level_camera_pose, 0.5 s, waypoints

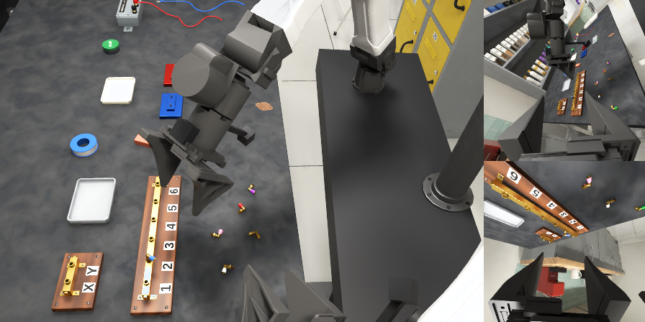R -86 560 422, -53 67 -52, 71 1 -71, 75. L 44 481 243, -55 21 81, 67 68 29, 75. Camera 696, 1 75 66, 100 -1 0
R479640356447567448571501429075 L511620311445521581567568529075

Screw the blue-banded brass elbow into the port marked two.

hold
